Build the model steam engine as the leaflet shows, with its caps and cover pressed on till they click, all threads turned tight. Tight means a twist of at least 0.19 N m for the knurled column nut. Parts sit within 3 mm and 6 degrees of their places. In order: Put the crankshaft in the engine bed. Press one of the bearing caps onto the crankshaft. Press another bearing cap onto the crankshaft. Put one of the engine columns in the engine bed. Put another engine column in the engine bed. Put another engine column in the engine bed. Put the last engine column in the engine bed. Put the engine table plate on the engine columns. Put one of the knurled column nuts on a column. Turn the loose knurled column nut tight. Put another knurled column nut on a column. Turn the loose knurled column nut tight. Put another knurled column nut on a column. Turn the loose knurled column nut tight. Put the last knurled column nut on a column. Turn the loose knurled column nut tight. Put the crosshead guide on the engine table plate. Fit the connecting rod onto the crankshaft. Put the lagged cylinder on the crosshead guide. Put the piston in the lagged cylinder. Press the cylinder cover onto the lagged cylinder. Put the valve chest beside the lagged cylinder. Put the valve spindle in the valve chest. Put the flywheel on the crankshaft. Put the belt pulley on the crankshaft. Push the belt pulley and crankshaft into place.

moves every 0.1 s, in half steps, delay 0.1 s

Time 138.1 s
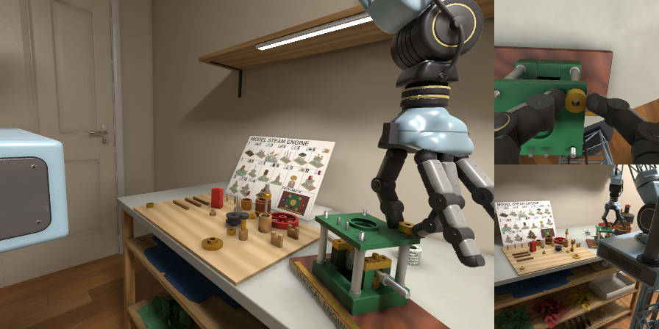C508 R566532341500600497518497402020t500477677i530626656m500520677r470604673e485380348

R502502499498598501500
R501502497498600501500
R499502498499600498500
R499502498499600498500
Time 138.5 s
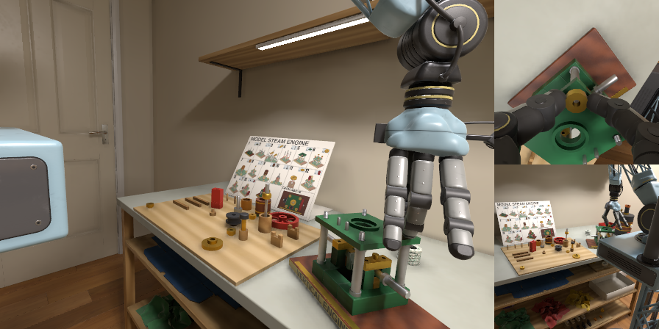C508 R566532341498600497447496416020t500477677i530625656m500520677r470604673e483386358

R499502498498600501500
R499502498499598503500
R499502498501590502500
R499502498500578500500
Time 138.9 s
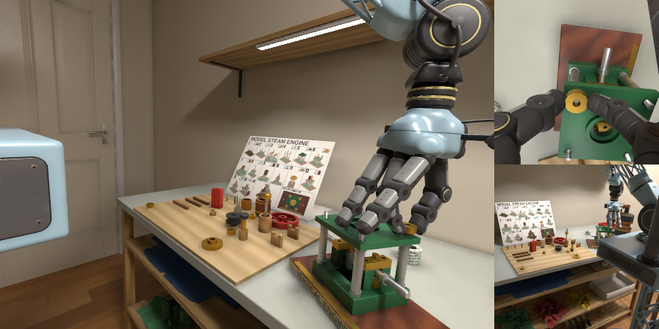C508 R566532341497600499403496474020t500477676i530625656m500520677r470604673e481392368

R499502498498550501500
R500502500498520501500t500500499i500502498
hold
R499500498t500500498
